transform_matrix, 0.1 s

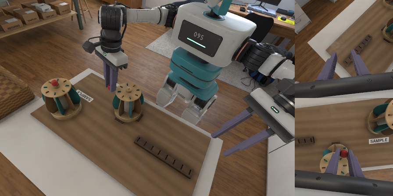R 555 -109 219, 10 0 -100, -2 -100 0, 24. L 481 324 281, 52 -25 -82, -44 -90 0, 44. Base. Camera 792 270 656, -53 -41 -75, -70 70 11
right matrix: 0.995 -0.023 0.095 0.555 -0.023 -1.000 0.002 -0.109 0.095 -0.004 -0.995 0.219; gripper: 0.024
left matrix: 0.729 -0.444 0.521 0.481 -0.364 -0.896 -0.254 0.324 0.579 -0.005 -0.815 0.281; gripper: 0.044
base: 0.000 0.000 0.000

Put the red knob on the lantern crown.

right matrix: 0.996 0.020 0.083 0.508 0.020 -1.000 0.005 -0.092 0.083 -0.003 -0.997 0.236; gripper: 0.000
